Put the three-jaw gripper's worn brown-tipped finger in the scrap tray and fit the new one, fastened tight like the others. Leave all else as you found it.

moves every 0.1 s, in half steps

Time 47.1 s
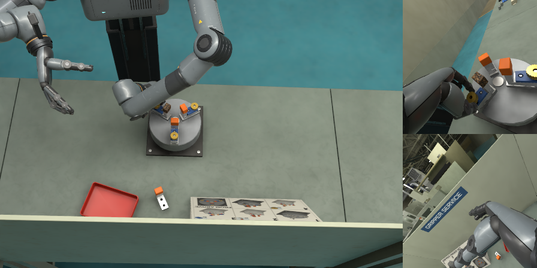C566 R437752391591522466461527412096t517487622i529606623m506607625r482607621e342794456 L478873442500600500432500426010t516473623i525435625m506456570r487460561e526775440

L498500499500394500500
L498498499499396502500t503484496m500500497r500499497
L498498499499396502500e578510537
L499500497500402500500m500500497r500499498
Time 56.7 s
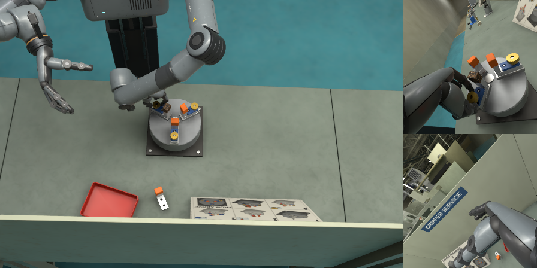C566 R437752391591521466461527412096t517487622i529606623m506607625r482607621e342794455 L478873443500600500405500467014t517474623i525432625m506456575r487460566e520771438

L500500500500496500500i500503499
L500500500t501493498i500508497m500500498r500500498
L500500500500476500500t501488497i499512496m500500497r500500497
L500500500500438500500t501488497m500500497r500500497e524516505
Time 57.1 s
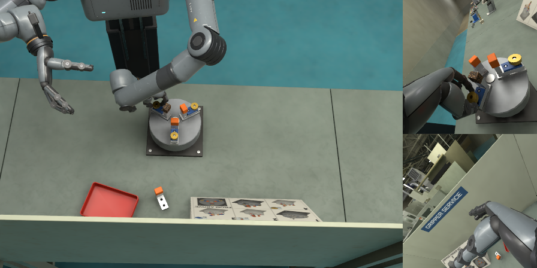C566 R437752391591521466461527412096t517487622i529606623m506607625r482607621e342794455 L478873443500600500409500460011t516473623i525434624m506456573r487460565e521772439

L500498500500410500500t502487497i499513497m500500497r500500497
L498500499500400500500m500500497r500500497
L500500500499396502500t504486496i499514496m500500497r500500497
L500500500499394502500t504488497i499511496m500500497r500500497
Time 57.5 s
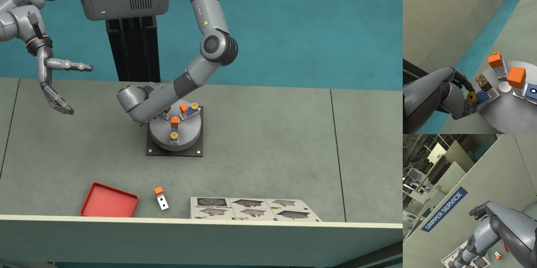C566 R437752391591521466461527412096t517487622i529606623m506607625r482607621e342794456 L478872442500600500458500409010t515472623i525435625m506456569r487460561e532777442

L501500498499396502500t504487497i499513496m500500497
L501500498500396500500t504486496m500500497r500499498
L501500498502418501500i499513496m500500497r500499498
L501500498501460503500
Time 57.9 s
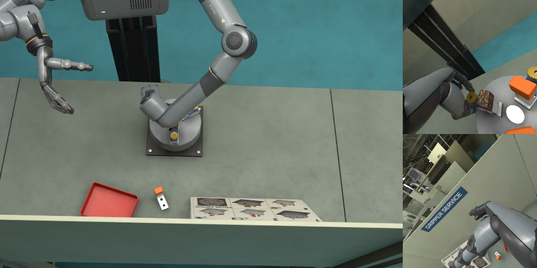C566 R437752391591521466461527412096t517487622i529606623m506607625r482607621e342794456 L478872441501600501528500404010t515472623i525435624m506456565r487459558e547781449

hold
Lt505486497m500499499r500499499
Lt505488497i499511496
L502500501500504500500t502494499i499506499
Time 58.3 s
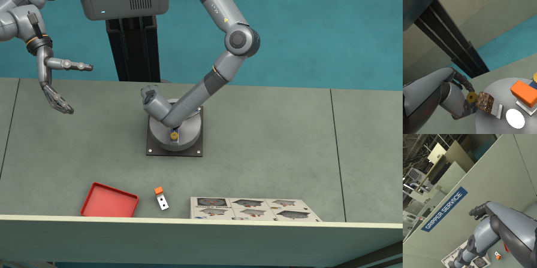C566 R437752391591521466461527412096t517487622i529606623m506607625r482607621e342794456 L478872441500600500532500405011t515472623i525435624m506455563r487458557e548781450

L502500501500506500500t499500500i500501500m500501501r500501501
L501500503498530499500t499501500i500499500
L498500504498568499500t500501500i500499500e446486466
L498500504500594500500t500501500i500498500
